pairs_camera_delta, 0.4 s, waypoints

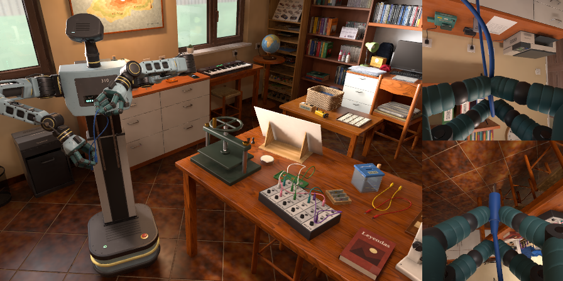R -488 94 1257, 62 76 21, 39 -53 75, 5, tips 19 -9 131, 19 12 131, -19 5 130, -19 -5 130. L -395 -96 1115, -35 81 -47, 92 19 -35, 0, tips 19 4 109, 19 -7 109, -19 -6 129, -19 7 129. Base. Camera 1730, 0 -88 -47

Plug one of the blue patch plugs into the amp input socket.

R: position x=+0 y=+0 z=+0 grip=-5 thumb thumb_x=+0 thumb_y=+16 thumb_z=-8 index index_x=+0 index_y=-24 index_z=-13 middle middle_x=+0 middle_y=-20 middle_z=-12 ring ring_x=+0 ring_y=+20 ring_z=-12 | L: position x=+0 y=+0 z=+0 thumb thumb_x=+0 thumb_y=-14 thumb_z=-12 index index_x=+0 index_y=+21 index_z=-22 middle middle_x=+0 middle_y=+3 middle_z=-1 ring ring_x=+0 ring_y=-4 ring_z=-1 | base forward=+9 left=-3 turn_left=+1.1
